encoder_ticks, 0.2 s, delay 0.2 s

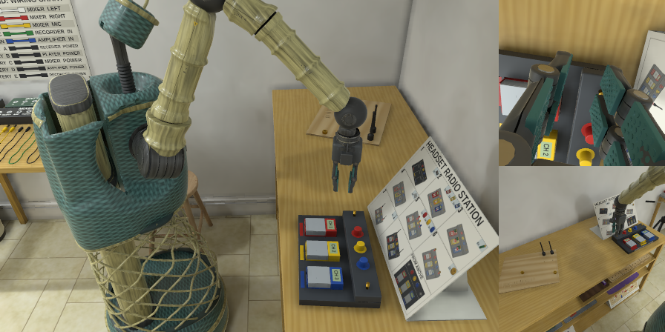R joints 161 4 -36 117 9 -45 86, 535 -536 137, -2 -2 -100, 79 -62 0, 30. Torso joints 512. Base. Camera -113 -1327 901, 33 75 -57, 90 -43 -5
3878,2098,1635,3378,2149,1531,3026,30,512,0,0,2048

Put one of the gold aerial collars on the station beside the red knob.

3874,2035,1744,3393,2189,1531,3044,30,512,0,0,2048
